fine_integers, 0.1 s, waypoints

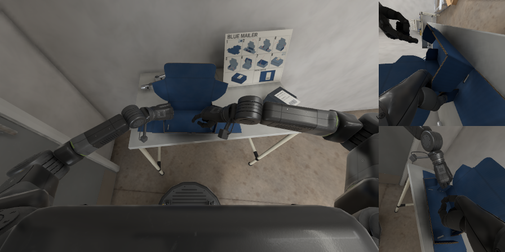R 385 -76 109, 5 5 -100, 62 78 7, 0, tips 32 78 95, 29 110 121, 6 40 64, -10 38 59, -22 37 54. L 511 114 51, 72 3 -69, -4 100 0, 0, tips 15 -40 124, 17 -52 125, 7 -45 62, -10 -43 56, -22 -41 51. Base. Head 0 55. Camera 83 0 588, 54 0 -84, 0 -100 0
38481,-7551,10912,10269,29400,977,0,3235,7783,9491,2882,10957,12119,558,3980,6446,-1006,3755,5894,-2197,3719,5398,51091,11425,5083,-457,23309,159,0,1526,-4036,12354,1667,-5235,12497,655,-4489,6242,-1002,-4299,5598,-2171,-4145,5109,0,0,0,-8,9593

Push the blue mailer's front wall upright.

32474,-7622,6417,11833,28643,1412,0,3214,7756,9423,2870,10971,12136,575,3954,6456,-1011,3765,5875,-2172,3703,5470,51174,11616,4552,-467,23374,235,45,1930,-6025,11545,2051,-3161,11507,652,-4488,6315,-1015,-4327,5576,-2103,-4069,5189,-10,-26,0,-28,9552
